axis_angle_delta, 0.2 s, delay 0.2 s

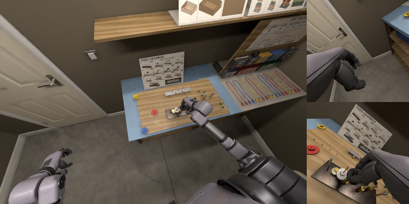R 400 -412 141, 5 4 -100, 97 -25 3, 13, tips 18 34 126, 22 63 128, 5 61 127, -15 92 122, -35 82 110. L 441 389 206, 0 0 -100, -100 0 0, 44, tips 15 -18 124, 23 -76 126, 5 -76 125, -13 -76 122, -34 -77 109. Base. Head -29 62. Camera 216 -32 871, 41 -23 -88, -49 -87 0

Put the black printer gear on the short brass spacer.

right position: 0.0 0.0 -0.6; rotation: 0.85 -0.52 -0.02 0.4; gripper: 0.0; thumb: 0.0 1.1 -0.3; index: -0.1 -0.6 -0.1; middle: 0.0 -0.7 -0.2; ring: 0.0 0.0 0.0; little: 0.0 0.0 0.0
left gripper: 4.4; thumb: 0.0 0.1 0.0; index: 0.0 0.0 0.0; middle: 0.0 0.0 0.0; ring: 0.0 0.0 0.0; little: 0.0 0.0 0.0
head: 0.1 -0.1
